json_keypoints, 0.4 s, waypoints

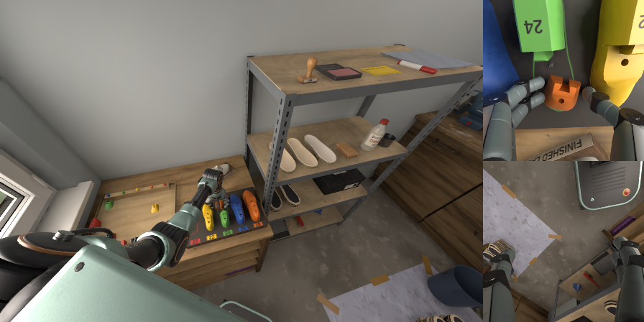R 182 -280 937, 1 -10 -100, 15 98 -10, 126, tips 0 -75 146, 12 74 147, -12 74 147. L 521 301 870, 1 -1 -100, -48 88 -2, 50, tips 0 34 145, 12 -33 147, -12 -33 146. Base. Camera 128 28 1680, 65 24 -72, 35 -94 0
{"right": {"points": [180.9, -268.6, 1056.4, 171.0, -352.3, 944.0, 192.8, -208.6, 929.9], "thumb": [0.0, -74.9, 145.6], "index": [11.5, 73.7, 146.7], "middle": [-11.5, 73.7, 146.7]}, "left": {"points": [519.9, 302.9, 989.7, 504.0, 331.8, 869.1, 537.8, 270.5, 870.3], "thumb": [0.0, 34.1, 145.2], "index": [11.5, -33.0, 146.9], "middle": [-11.5, -33.0, 146.4]}, "base": [0.0, 0.0, 0.000]}

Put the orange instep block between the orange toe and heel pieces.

{"right": {"points": [181.0, -268.4, 1056.4, 171.3, -352.2, 944.1, 193.0, -208.5, 929.9], "index": [11.5, 73.6, 146.8], "middle": [-11.5, 73.6, 146.8]}, "left": {"points": [519.7, 303.3, 989.7, 507.6, 325.2, 869.2, 533.7, 277.8, 870.1], "thumb": [0.0, 21.8, 144.8], "index": [11.5, -25.0, 146.9], "middle": [-11.5, -32.6, 146.3]}}
